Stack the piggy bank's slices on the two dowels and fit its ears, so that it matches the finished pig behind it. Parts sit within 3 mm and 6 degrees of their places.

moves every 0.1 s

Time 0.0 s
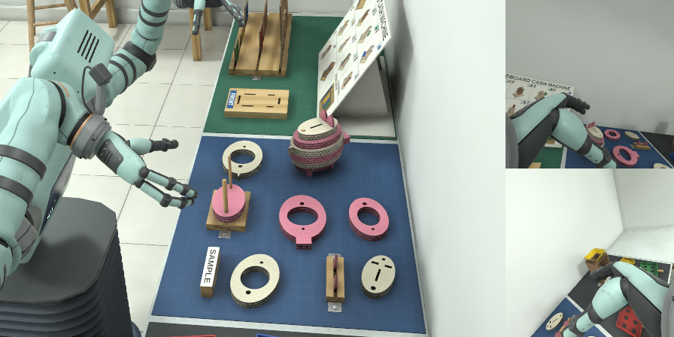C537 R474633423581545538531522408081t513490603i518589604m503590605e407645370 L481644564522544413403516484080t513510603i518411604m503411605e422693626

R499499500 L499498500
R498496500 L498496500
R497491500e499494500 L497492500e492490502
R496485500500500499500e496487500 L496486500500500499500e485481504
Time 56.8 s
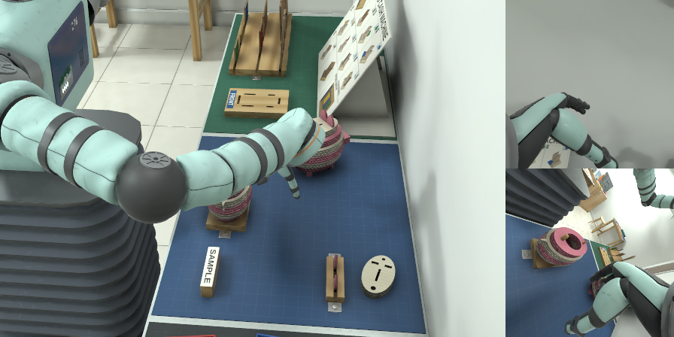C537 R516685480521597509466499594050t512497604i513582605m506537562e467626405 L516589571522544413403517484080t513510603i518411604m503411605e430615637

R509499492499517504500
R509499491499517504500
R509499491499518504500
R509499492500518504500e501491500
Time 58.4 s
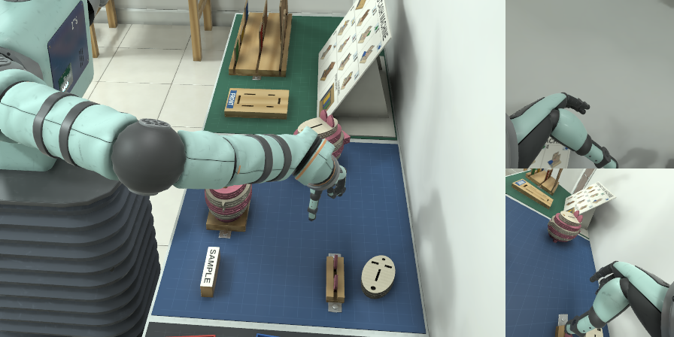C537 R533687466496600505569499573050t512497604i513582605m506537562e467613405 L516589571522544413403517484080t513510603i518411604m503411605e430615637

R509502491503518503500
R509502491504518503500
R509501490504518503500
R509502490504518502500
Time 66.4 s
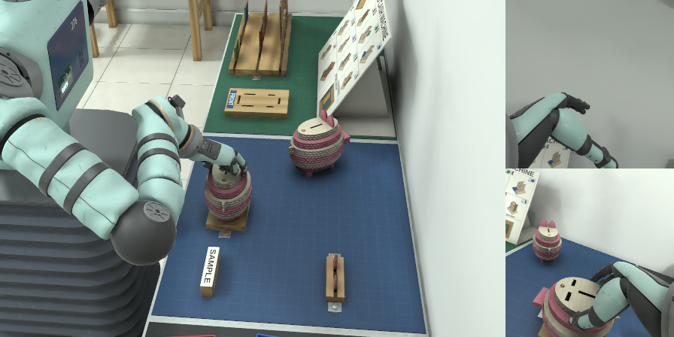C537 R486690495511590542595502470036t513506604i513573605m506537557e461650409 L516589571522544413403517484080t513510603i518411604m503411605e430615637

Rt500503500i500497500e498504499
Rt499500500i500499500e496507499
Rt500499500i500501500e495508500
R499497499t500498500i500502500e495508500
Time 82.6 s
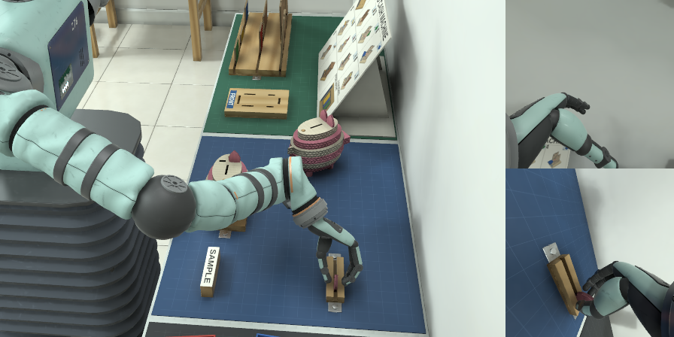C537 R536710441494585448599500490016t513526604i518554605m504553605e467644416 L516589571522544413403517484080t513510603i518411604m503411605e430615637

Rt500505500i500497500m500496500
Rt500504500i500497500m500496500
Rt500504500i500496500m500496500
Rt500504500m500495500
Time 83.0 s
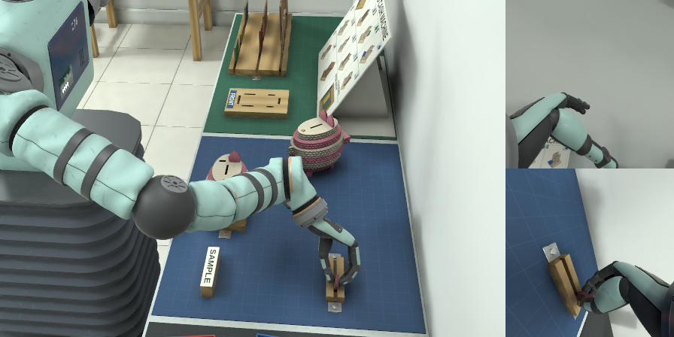C537 R536710441494585448599500490007t513530605i518551605m504549605e467644416 L516589571522544413403517484080t513510603i518411604m503411605e430615637

Rt500504500i500496500m500495500
Rt500499500i500496501m499500500
Rt500500499i500496500
Rt500504499i500499499m500498499
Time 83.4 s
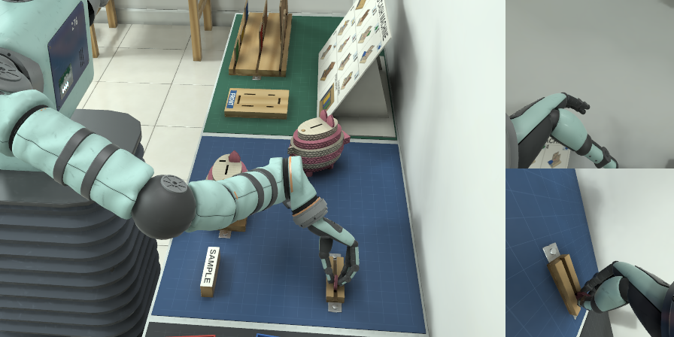C537 R536710442494585448599500490004t513530605i518547606m503547605e467644416 L516589571522544413403517484080t513510603i518411604m503411605e430615637

Rt500508498i500499498m500497499
R498497499i500500499
R498491499i500498499
R499484499
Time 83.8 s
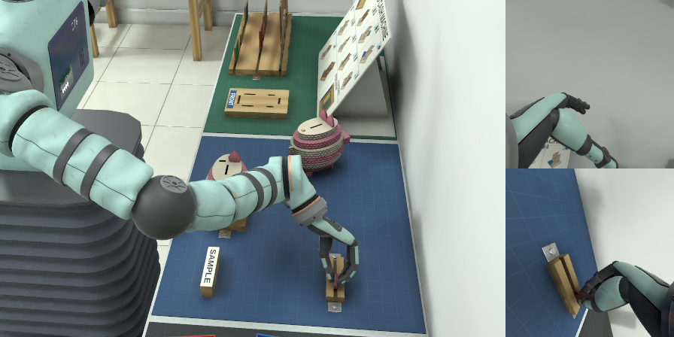C537 R536709441494585448599500490002t513533605i518548605m503547606e467644415 L516589571522544413403517484080t513510603i518411604m503411605e430615637

R498474501500498500500t500505499
R495465504500496500500
R490458509500493500500
R484455514500489500500e499477485
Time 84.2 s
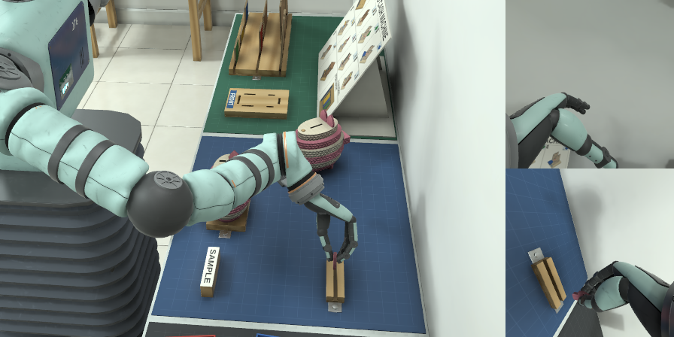C537 R535697443497585448600500494002t513532605i518548605m503546605e467638410 L516589571522544413403517484080t513510603i518411604m503411605e430615637

R480458519500485500500e498477486
R477465523500483500500
R475472524500482500500
R476478524500481501500
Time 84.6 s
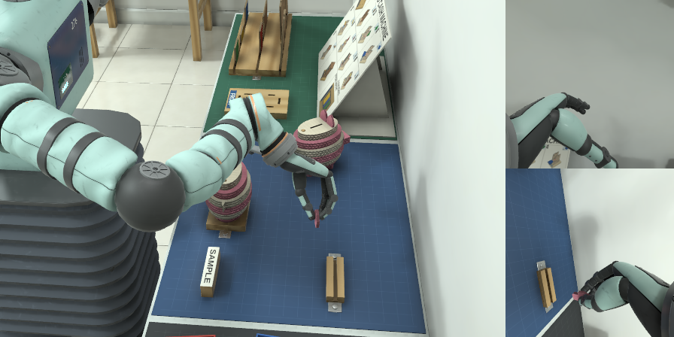C537 R527681452510585448598499518002t513532605i518548605m503546605e466629404 L516589571522544413403517484080t513510603i518411604m503411605e430615637

R476482524500481501500
R476485523500482500500
R476488524500482500500
R476489524500481501500
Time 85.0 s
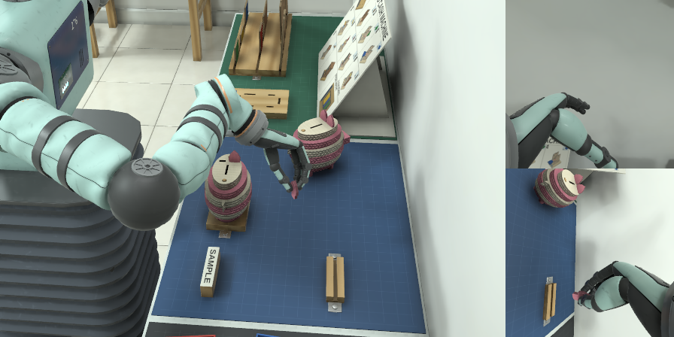C537 R516673465526585454588499548002t513532605i518548605m503546605e465626402 L516589571522544413403517484080t513510603i518411604m503411605e430615637

R476491523500481501500
R476493523500482500500
R476495523500482500500
R476496523501481501500
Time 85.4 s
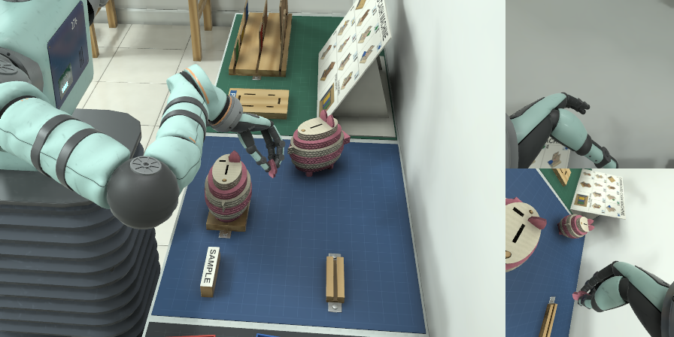C537 R506670475538585462571500571002t513532605i518548605m503546605e465626402 L516589571522544413403517484080t513510603i518411604m503411605e430615637

R477497523501481501500
R477499523500482500500e503500503
R476501523500482500500e504500505
R477502523500481500500
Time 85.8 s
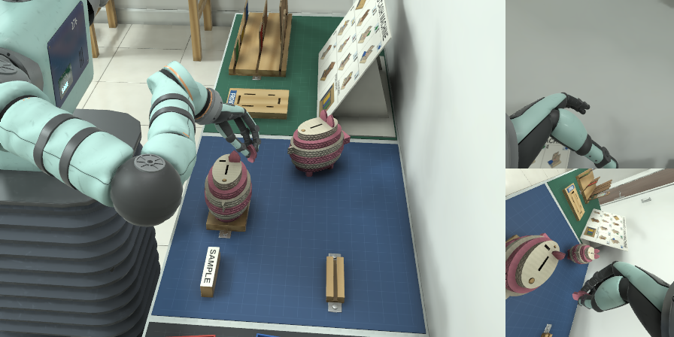C537 R496670486546585475548500588002t513532605i518548605m503546605e466626403 L516589571522544413403517484080t513510603i518411604m503411605e430615637

R477504523500481501500
R477507522501482501500
R478511521501483500500
R480515519500484500500
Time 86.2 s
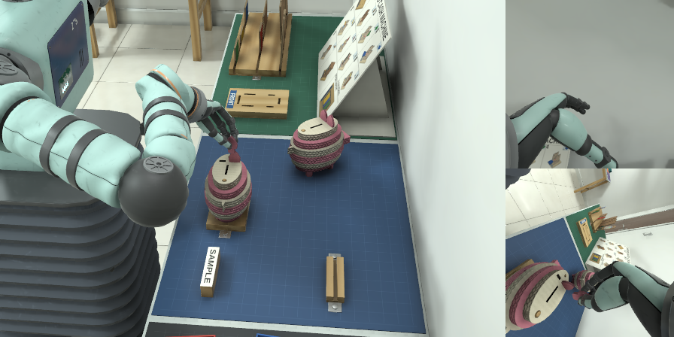C537 R486674497551585488522500598002t513533605i518548605m503546605e467630406 L516589571522544413403517484080t513510603i518411604m503411605e430615637

R486517513500488500500
R492516507501494500500
R495509503500497500500
hold
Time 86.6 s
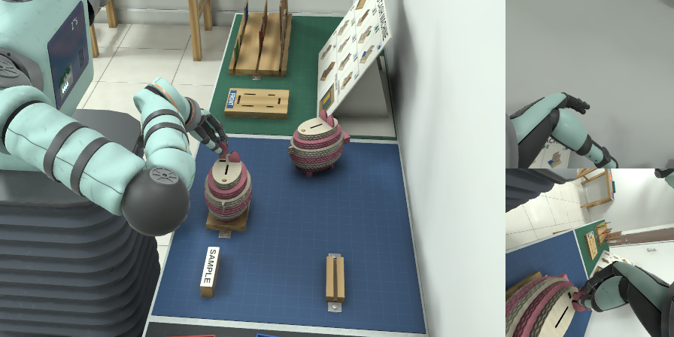C537 R482680502552585495510500600002t513532605i518548605m503546605e467635408 L516589571522544413403517484080t513510603i518411604m503411605e430615637

R499499499
hold
hold
R499499499499499500500
R499500499498497499500t501505498m501496498
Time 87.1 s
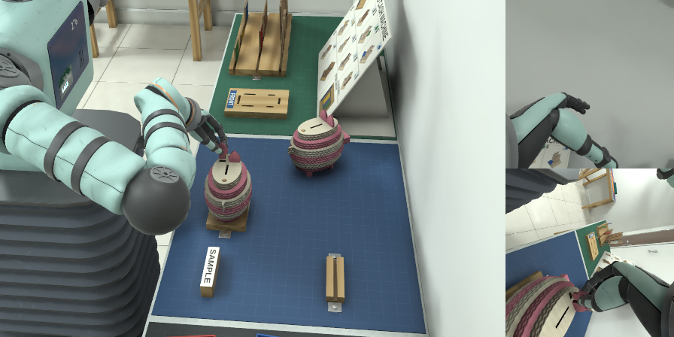C537 R482681502553585494508502600002t513532605i518548605m503546605e467635408 L516589571522544413403517484080t513510603i518411604m503411605e430615637

R499501499498496499500
R499501498498497499500
R498502498498498499500
R498504499
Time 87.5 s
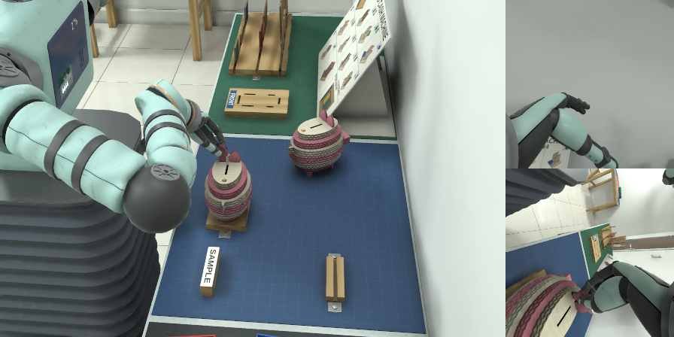C537 R482682501554584494504504600002t514532605i518548605m504546605e467634408 L516589571522544413403517484080t513510603i518411604m503411605e430615637

R499503500500500500500m500498499
R499502500
hold
hold
hold
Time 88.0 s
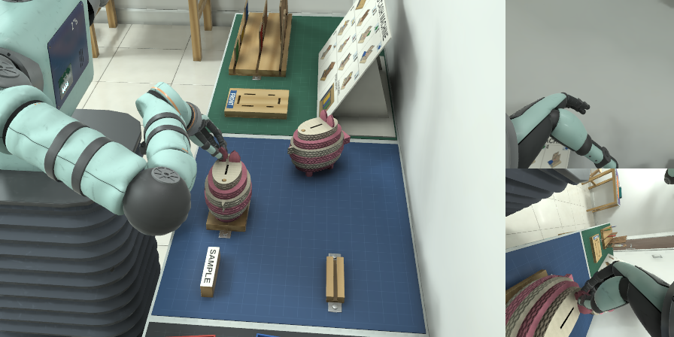C537 R482683502554584494504504600002t514532605i518548605m504546605e467636409 L516589571522544413403517484080t513510603i518411604m503411605e430615637

R499500499
R499502499499499501500
R499504499498499501500
R500504499498499501500
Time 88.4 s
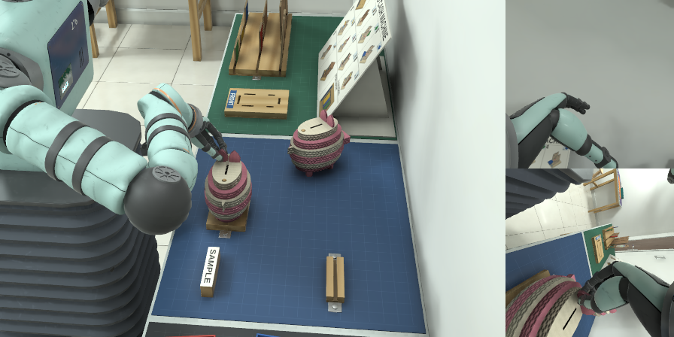C537 R482685502553584493503506600002t514532605i518548605m504546605e467636409 L516589571522544413403517484080t513510603i518411604m503411605e430615637

hold
R499500499
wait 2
Rt500503500i500499500m500499500
R499500499500500501500t500501500i500499500m500499500
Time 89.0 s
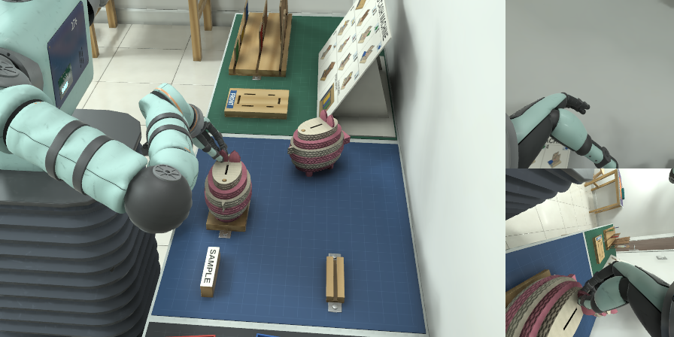C537 R483685502553585493503507600003t514532605i518547605m504546605e467635409 L516589571522544413403517484080t513510603i518411604m503411605e430615637

Rt500499500i500501500m500501500
R499498499500500500500t500499500i500502500m500502500
R498491499t500498499i500504500m500503499
R498481499t500497499i500504500m500503500
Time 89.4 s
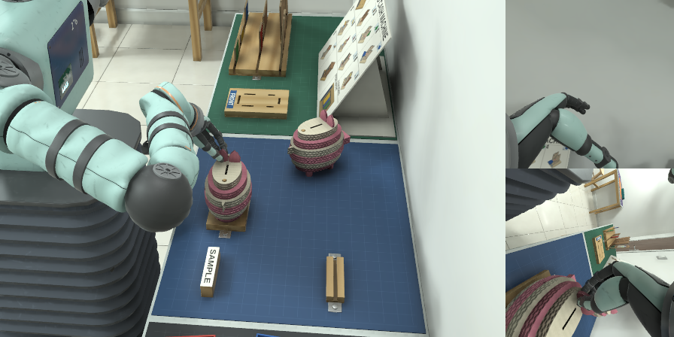C537 R482684502552585493503507600006t513530605i518549605m504548605e468634409 L516589571522544413403517484080t513510603i518411604m503411605e430615637

R499469500t500491499i500509500m500509500
R498458501t500487500i500514501m500514501
R494453503t499486500i500514500m500514500
R489451505i500508500m500510500
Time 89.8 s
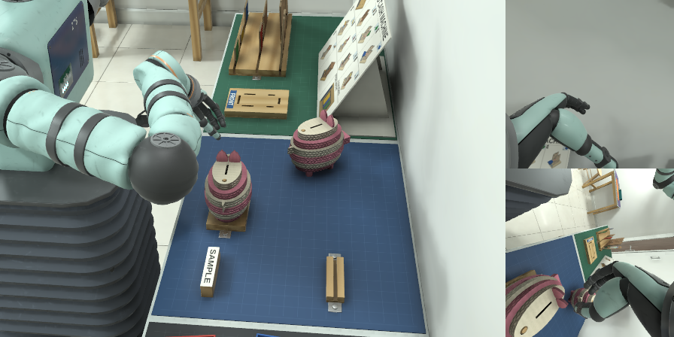C537 R481667503552585493502507600031t513519604i518562605m504561606e471621410 L516589571522544413403517484080t513510603i518411604m503411605e430615637

R484456509
R480464512
R481480512
R485495509
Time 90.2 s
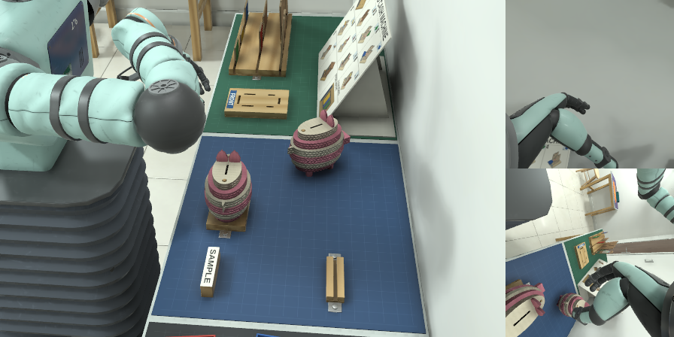C537 R474653507553585493503507600040t512513604i518565605m504566605e474607418 L516589571522544413403517484080t513510603i518411604m503411605e430615637

R491500505
hold
hold
hold
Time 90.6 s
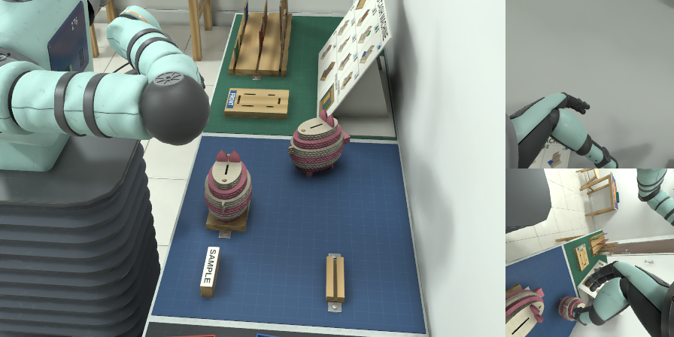C537 R472653509552585493503507600040t512513604i518565605m504566605e475606420 L516589571522544413403517484080t513510603i518411604m503411605e430615637

hold
hold
hold
hold
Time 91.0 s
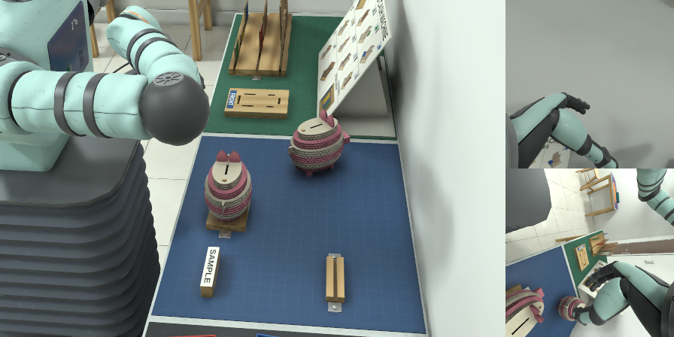C537 R472653509552585493503507600040t512513604i518565605m504566605e475606420 L516589571522544413403517484080t513510603i518411604m503411605e430615637

hold
hold
hold
hold
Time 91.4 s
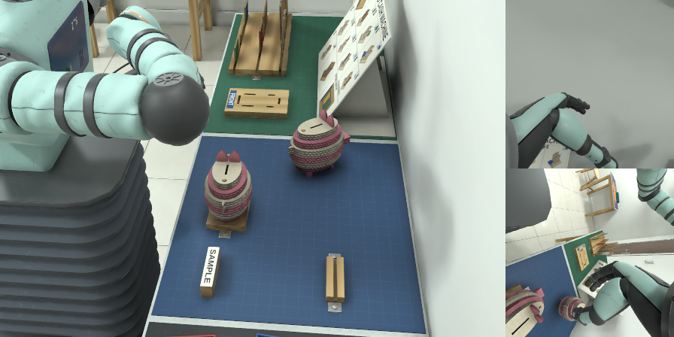C537 R472653509552585493503507600040t512513604i518565605m504566605e475606420 L516589571522544413403517484080t513510603i518411604m503411605e430615637

done
